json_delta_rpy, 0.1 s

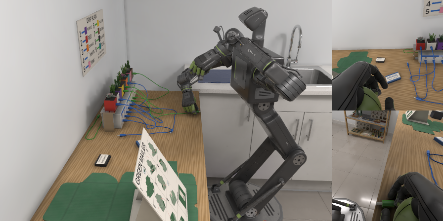R 308 -71 -4, -40 16 -90, 36 93 0, 11, tips 18 28 106, 18 66 107, 7 43 74, -10 40 66, -21 39 60. L 392 248 337, 11 -41 -90, -96 -27 0, 9, tips 17 -30 107, 18 -64 108, 6 -43 74, -10 -40 66, -21 -39 60. Base. Camera 729 1534 764, -14 -90 -41, -99 15 -1

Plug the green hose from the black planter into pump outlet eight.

{"right": {"position": {"x": -0.4, "y": -0.1, "z": -0.2}, "grip": 0.11, "thumb": {"thumb_x": 0.0, "thumb_y": 2.2, "thumb_z": 0.5}, "index": {"index_x": 0.2, "index_y": -2.3, "index_z": 0.2}}}
